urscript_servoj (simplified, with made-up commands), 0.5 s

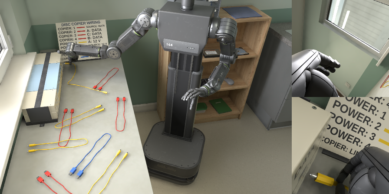R joints 0 37 77 55 -27 -74 90, 56 -793 829, 9 -23 -97, -94 -34 -1, 0, tips 11 32 91, 16 42 92, 6 38 53, -8 36 47, -18 35 43. L joints -44 9 -6 128 -52 22 41, 337 105 936, 82 -28 -49, -37 40 -84, 81, tips 13 10 103, 18 -89 104, 3 -90 105, -11 -90 102, -24 -88 86. Torso joints 786. Base. Camera 1383 247 1783, -74 -26 -62, -34 94 1
right: servoj([-0.0023, 0.6537, 1.3394, 0.9583, -0.4743, -1.2980, 1.5769])
right: rq_move(255)
right: set_thumb([0.011, 0.032, 0.091])
right: set_index([0.016, 0.042, 0.092])
right: set_middle([0.006, 0.038, 0.053])
right: set_ring([-0.008, 0.036, 0.047])
right: set_little([-0.018, 0.035, 0.043])
left: servoj([-0.7672, 0.1490, -0.1032, 2.2332, -0.9099, 0.3836, 0.7113])
left: rq_move(0)
left: set_thumb([0.013, 0.010, 0.103])
left: set_index([0.018, -0.089, 0.104])
left: set_middle([0.003, -0.090, 0.105])
left: set_ring([-0.011, -0.090, 0.102])
left: set_little([-0.024, -0.088, 0.086])
set_torso([0.786])
set_base([0.000, 0.000, 0.0000])

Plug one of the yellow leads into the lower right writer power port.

right: servoj([0.0056, 0.6800, 1.3332, 0.9014, -0.4829, -1.2845, 1.5939])
right: set_thumb([0.015, 0.041, 0.086])
right: set_index([0.018, 0.033, 0.086])
right: set_ring([-0.009, 0.036, 0.047])
